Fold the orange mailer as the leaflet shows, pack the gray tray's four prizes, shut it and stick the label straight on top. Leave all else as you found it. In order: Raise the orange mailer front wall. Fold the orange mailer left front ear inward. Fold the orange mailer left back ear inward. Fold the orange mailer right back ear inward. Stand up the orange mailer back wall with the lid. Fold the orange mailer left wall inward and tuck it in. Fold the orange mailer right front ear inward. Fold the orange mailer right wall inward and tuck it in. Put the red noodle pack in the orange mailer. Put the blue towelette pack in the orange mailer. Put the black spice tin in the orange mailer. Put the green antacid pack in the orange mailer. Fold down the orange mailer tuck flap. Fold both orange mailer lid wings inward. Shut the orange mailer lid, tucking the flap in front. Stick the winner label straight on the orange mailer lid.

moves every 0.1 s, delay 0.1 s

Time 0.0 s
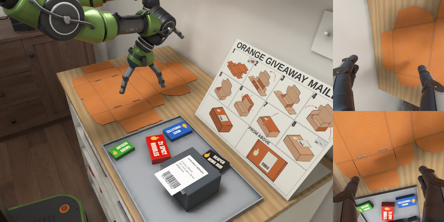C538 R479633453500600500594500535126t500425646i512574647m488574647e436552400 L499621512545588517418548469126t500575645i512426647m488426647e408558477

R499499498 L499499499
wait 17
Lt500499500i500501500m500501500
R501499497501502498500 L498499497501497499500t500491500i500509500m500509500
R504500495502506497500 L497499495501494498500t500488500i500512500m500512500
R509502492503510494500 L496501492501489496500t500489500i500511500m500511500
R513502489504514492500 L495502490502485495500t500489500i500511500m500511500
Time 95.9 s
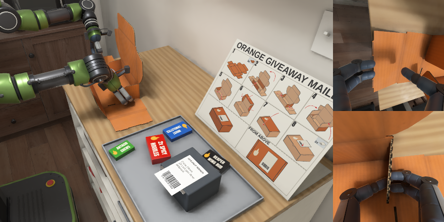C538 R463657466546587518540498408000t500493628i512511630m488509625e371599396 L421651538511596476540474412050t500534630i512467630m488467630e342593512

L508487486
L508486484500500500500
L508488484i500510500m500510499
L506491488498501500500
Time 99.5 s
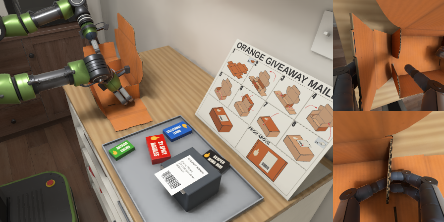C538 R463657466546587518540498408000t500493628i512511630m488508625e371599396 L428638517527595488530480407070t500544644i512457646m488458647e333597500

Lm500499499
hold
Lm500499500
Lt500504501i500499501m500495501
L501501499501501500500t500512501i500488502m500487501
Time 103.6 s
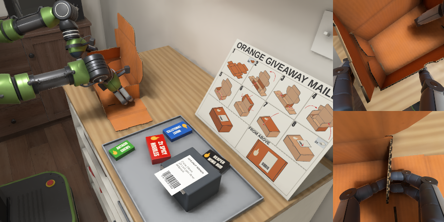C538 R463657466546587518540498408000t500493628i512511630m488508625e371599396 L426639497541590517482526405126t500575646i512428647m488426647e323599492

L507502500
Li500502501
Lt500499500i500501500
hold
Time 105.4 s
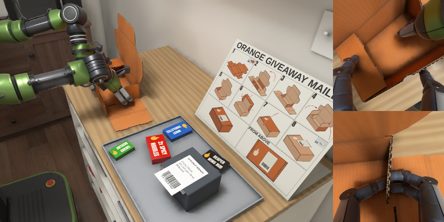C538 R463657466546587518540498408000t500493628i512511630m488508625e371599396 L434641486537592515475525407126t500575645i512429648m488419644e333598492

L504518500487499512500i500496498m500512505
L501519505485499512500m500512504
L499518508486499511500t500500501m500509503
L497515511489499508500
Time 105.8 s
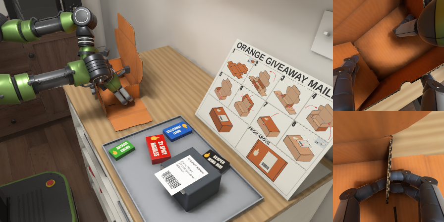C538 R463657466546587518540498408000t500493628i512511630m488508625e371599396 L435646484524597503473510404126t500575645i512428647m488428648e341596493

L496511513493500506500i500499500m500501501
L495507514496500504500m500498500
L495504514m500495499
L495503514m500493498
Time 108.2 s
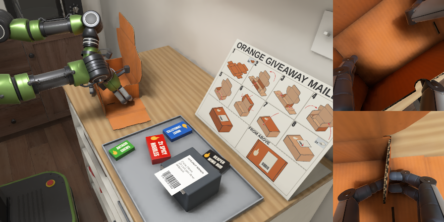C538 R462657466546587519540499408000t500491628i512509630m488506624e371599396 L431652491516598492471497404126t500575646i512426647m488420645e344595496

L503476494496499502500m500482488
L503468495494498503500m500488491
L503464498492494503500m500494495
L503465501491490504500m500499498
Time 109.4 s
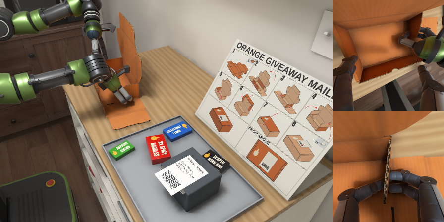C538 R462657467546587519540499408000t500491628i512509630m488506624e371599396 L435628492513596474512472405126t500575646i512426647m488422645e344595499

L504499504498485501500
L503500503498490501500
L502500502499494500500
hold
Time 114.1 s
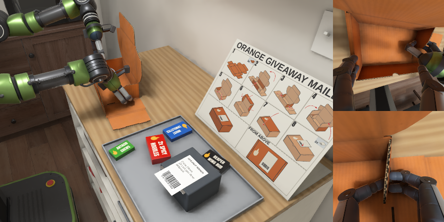C538 R462657467546587519540499408000t500491628i512509630m488506624e371599396 L435630495516596477534473410126t500575646i512426647m488427647e340596499

R498503500 L500493501500500499500
R498500503 L499490503
R496499508500500499500 L497491507501500500500m500501500
R494499512 L494493511
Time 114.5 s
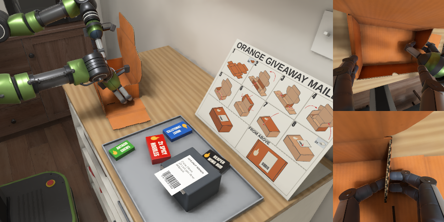C538 R462657467546587517539498408000t500491629i512510631m488507627e370599396 L436628495516596477534473410126t500575646i512426647m488425646e340596499

R492499516501500499500 L492496514
R492500517i500496498m500497500 L492498516
R493500516 L493499514
R494501512t500503498i500498499m500498499 L494499512
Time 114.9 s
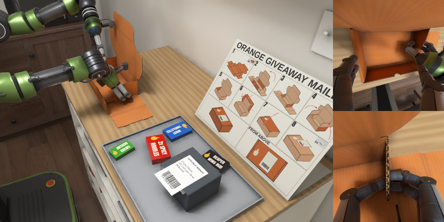C538 R460656471546587518539498408000t500492629i512509631m488508629e370599396 L434627499516596478534473410126t500575646i512426647m488426646e339596499

R496501508m500497499 L496499507
R497501504 L497499504
Ri500497499 L498500502
Rm500496499
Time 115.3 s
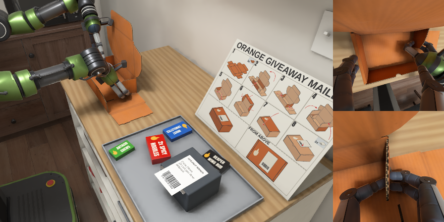C538 R459656475547587518539498408000t500492629i512509631m488508629e371599397 L433627503516596477534473410126t500575646i512426647m488426646e339596500

Rt500504498m500496498
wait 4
L497499499
hold
hold
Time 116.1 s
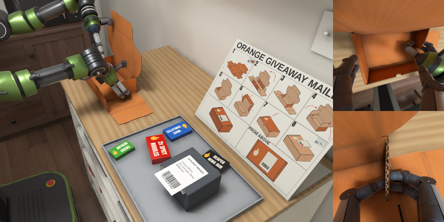C538 R459656475547587518539499408000t500492630i512509631m488507628e371599397 L432627503516596478534473410126t500575646i512426647m488426646e339596500

hold
R499499500t500503498i500498499
R499498499t500501499i500499500m500498499
Rt500499500i500501500m500501500
Rt500498500i500502500m500502500
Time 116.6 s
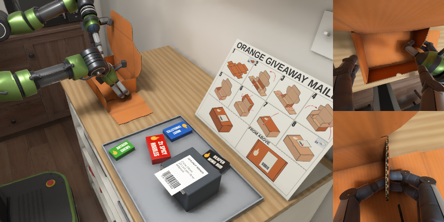C538 R459656475546587518539499408000t500491630i512509631m488507628e371599397 L432627503516596478534473410126t500575646i512426647m488426646e339596500

Rt500497500i500503500m500503500
Rt500496500i500504500m500504500
Rt500490500i500509500m500510501
Rt500488500i500511500m500514502
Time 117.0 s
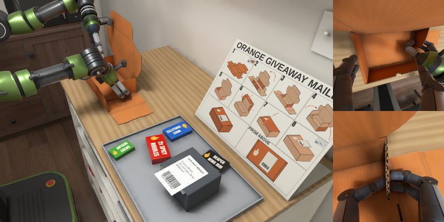C538 R459656475547587518539499408006t500488630i512512631m488510629e371599397 L432627503516596478534473410126t500575646i512426647m488426646e339596500

Ri500509499
Rm500506501
hold
R499499500t500495500i500504500m500505501 L499499500
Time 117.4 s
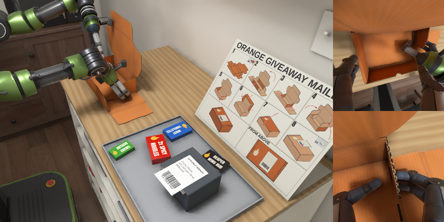C538 R459656475547587518539499408028t500477630i512522631m488522630e371599397 L432627503516596478534473410126t500575646i512426647m488426646e339596500

R499495500t500490499i500509500m500512500 L499495500
R499490499m500514500 L498492501501500499500
R498483499t500494500i500506500m500508500 L497489505504498499500
R498477498t500498500m500501500 L496491510508497498500
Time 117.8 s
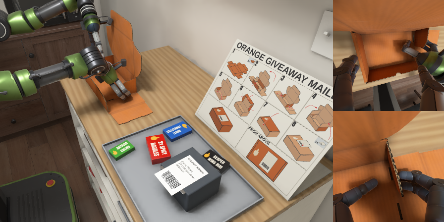C538 R459654475546587518539499408044t500469629i512529631m488531630e371599397 L432625503516596478534473410126t500575646i512426647m488426646e339596500

R497471498 L494496518513495497500
R496467498 L492503524517494496500
R494462497 L490508529520493496500
R491459494 L490511530522492495500
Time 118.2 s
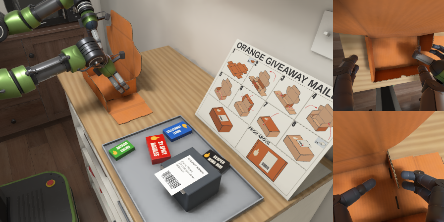C538 R458645475547587518539499408048t500467629i512532631m488533630e370599396 L430624509520598491538484409126t500575646i512426647m488426646e336597499

R486459490499500501500 L490512531522492495500
R481465485499500502500 L491514529521492495500
R476475479498499503500 L492518525518494496500
R473486476498499504500 L493525519514495497500
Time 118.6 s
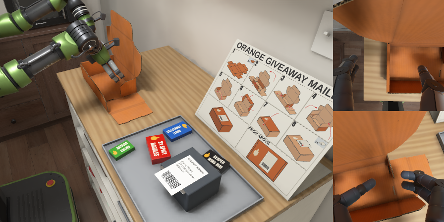C538 R453631471546587518539499408048t500467629i512532631m488533630e366599393 L427629522525594521547507412126t500575646i512426647m488426646e326599495

R470494473498499505500 L495532512509497498500
R470498472498499506500 L497538506
R469500472498499506500 L498538502
R469500472498499506500 L499535500501500499500
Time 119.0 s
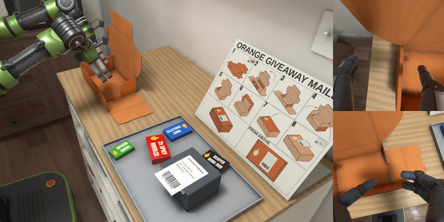C538 R444628463541590517540499408048t500467629i512532631m488533630e360599389 L426638526526591531551514415126t500575646i512426647m488426646e323599494

R470501473498499506500 L499527499
R472502474498499505500 L499518499
R477505479498499504500 L499509499
R483508484498499503500
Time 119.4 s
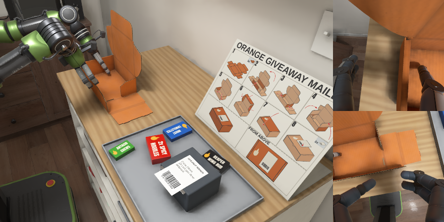C538 R433629454534593515541500409048t500467629i512532631m488533630e351598383 L426649526527591532551515415126t500575646i512426647m488426646e321599493

R490511491
R495514495
R498516498
R499517499
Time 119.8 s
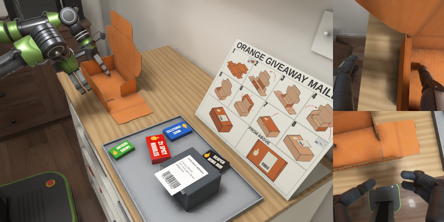C538 R429633449532594514542499409048t500467629i512532631m488533630e347597381 L426650526527591532551515415126t500575646i512426647m488426646e321599493

R499517500
R499516500
R500516500
R500514500
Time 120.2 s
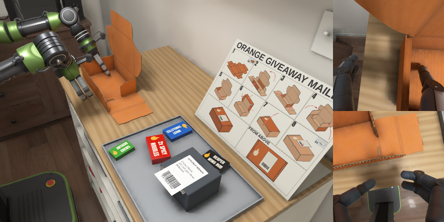C538 R429638449532594514542499409048t500467629i512532631m488533630e346597380 L426650526527591532551515415126t500575646i512426647m488426646e321599493

R500511500
R500507500
R499504500
hold
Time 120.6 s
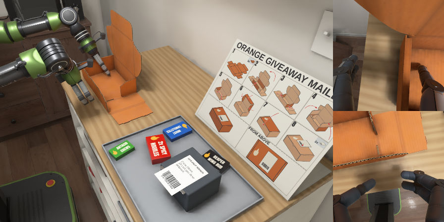C538 R429643450532594514542499409048t500467629i512532631m488533630e346597380 L426650526527591532551515415126t500575646i512426647m488426646e321599493

hold
hold
L499501500
L499504500
L499506500
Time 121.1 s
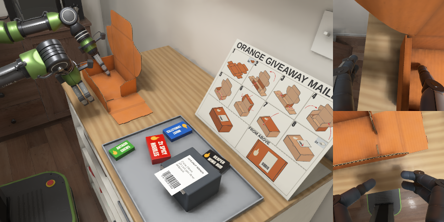C538 R429643450532594514542499409048t500467629i512532631m488533630e346597380 L426650526527591532551515415126t500575646i512426647m488426646e321599493

L499507500
L499507500
L499508500
L499509499
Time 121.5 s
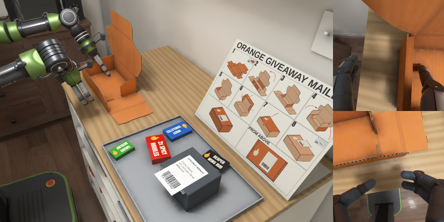C538 R429643450532594514542499409048t500467629i512532631m488533630e346597380 L426652527528591531551513415126t500575645i512426647m488426646e321599493

L499509499
L499509499
hold
hold
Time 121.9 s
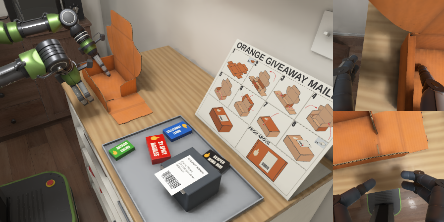C538 R429643450532594514542499409048t500467629i512532631m488533630e346597380 L426652527529591529551511415126t500575645i512426647m488426646e321599493

hold
L500509499
L500510499
L500511499
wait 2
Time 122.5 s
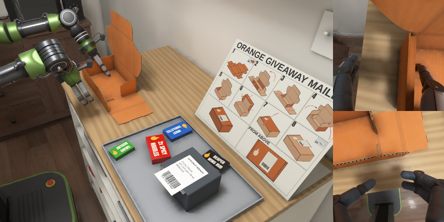C538 R429643450532594514542499409048t500467629i512532631m488533630e346597380 L426652527530591528551510414126t500575645i512426647m488426646e321599493

R501501500500500501500
hold
hold
hold
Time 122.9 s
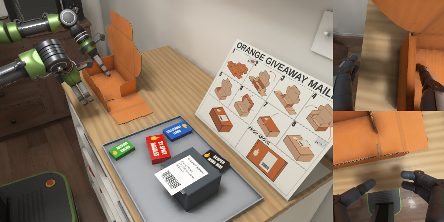C538 R429643450532594514542499409048t500467629i512532631m488533630e346597380 L426652527531591528551509414126t500575645i512426647m488426646e321599493

R501500500
R501500501 B500497502
R500500502500501500500 L500511501505500504500 B500495504
R499500502 L501510501 B500492506
R498500502500502500500 L501510502505501505500 B499490507
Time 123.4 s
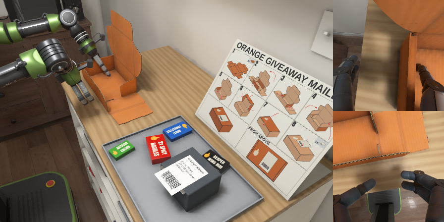C538 R429643450531594514542499409048t500467629i512532631m488533630e347597380 L426652527531591528551509414126t500575645i512426647m488426646e321599492

R498500503500502500500 L502510503504502505500 B499488509
R497500504500503500500 L502511504 B499487510
R496501506 L502511504504502504500 B500486511
R496501507501503500500 L502511505505502504500 B500485512
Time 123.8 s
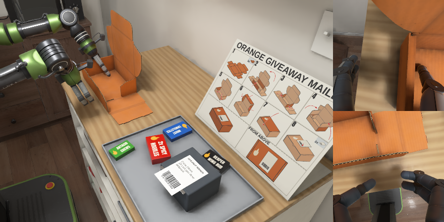C538 R429643449531594514542499409048t500467629i512532631m488533630e350597375 L426652526530591528551509415126t500575646i512426647m488426646e323599488

R496501506501503500500 L502511505505503504500 B499485512
R496500506500503500500 L502511505505503504500 B499485512
R496500505500503500500 L502511505 B499485511
R496500506 L502511504505502504500 B500486511
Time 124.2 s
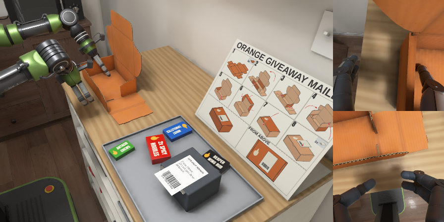C538 R429643449532594514543499409048t500467629i512532631m488533630e355596368 L426652527530591528551509415126t500575646i512426647m488426646e325599484

R497500505500502500500 L502511503505502504500t500501500 B500488510
R497500505500502500500 L502511503504502505500 B500490508
R498500505 L501511503504501505500 B499492506
L499510502 B499494505
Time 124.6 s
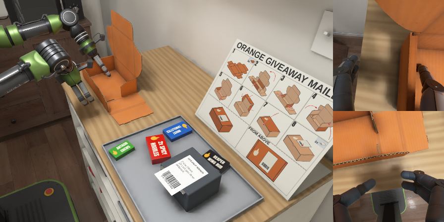C538 R429643449532594514543499410048t500467629i512532631m488533630e360596363 L426652526530591528551510415126t500578645i512426647m488426646e328598480

R498500502500501500500 L498509501t500496502 B500496503
L498509500
L498510500t500493503
L498511500504501503500t500492503
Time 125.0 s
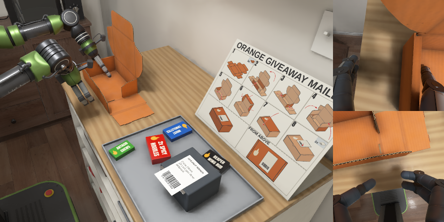C538 R429643449532594514542499409048t500467629i512532631m488533630e361596362 L426653526529591529552510415126t500580644i512426647m488426646e328598479

L498512500t500491503
Lt500490504
Lt500489505
Lt500488505
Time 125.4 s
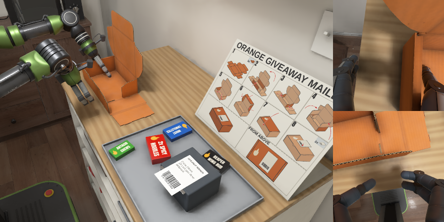C538 R429643449532594514542499409048t500467629i512532631m488533630e361596362 L427653526531591528551509415126t500580643i512426647m488426646e328598479

Lt500487506
L498512500t500486506
Lt500485506
Lt500485506
Lt500484506
Lt500484506
R502503500 Lt500483506
R503507499500499500500 Lt500482506
R505512498
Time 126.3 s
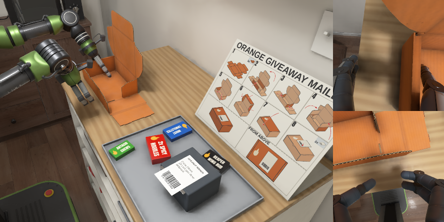C538 R429643449532594514542499409048t500467629i512532631m488533630e361596362 L427653526531591527551508414126t500578644i512426647m488426646e328598479

R507515498500498501500 Lt500482507
R509514500500496500500 Lt500481507
R511510503501494499500
R514506507502490496500 Lt500480507
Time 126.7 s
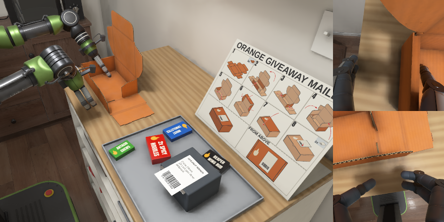C538 R431648448531594515544500410048t500467629i512532631m488533630e361597363 L427653526532591527551508414126t500578644i512426647m488426646e328598479

R517503511502486495500
R518502513502482494500
R518500514501479493500 Lt500479507
R513500513500478494500
